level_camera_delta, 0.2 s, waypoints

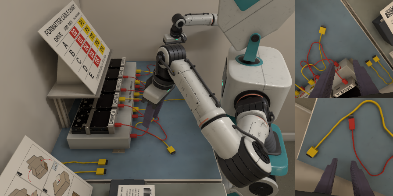R 140 644 1303, -10 97 24, -95 -1 -33, 32. L 4 511 569, -22 97 14, -53 1 -85, 44. Base. Camera 722, -1 60 80, 100 1 0

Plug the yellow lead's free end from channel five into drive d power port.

R548497523501538499500 L500500500500500500500 B500500500
